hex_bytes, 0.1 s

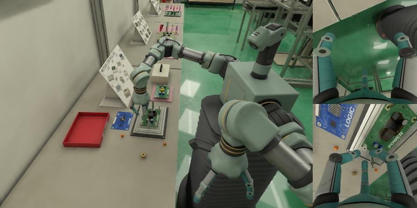R -72 712 840, 0 100 1, 99 0 -12, 25, tips 0 -21 146, 18 10 146, -18 10 146. L 183 513 310, 0 100 0, -7 0 100, 142, tips 0 82 147, 71 -41 147, -71 -41 147. Base. Camera 823, 1 61 79, 100 -1 0

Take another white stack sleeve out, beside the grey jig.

80180280B800800800D18800800800800800800800800800800800800800800800000800800800800800800800800800800800800
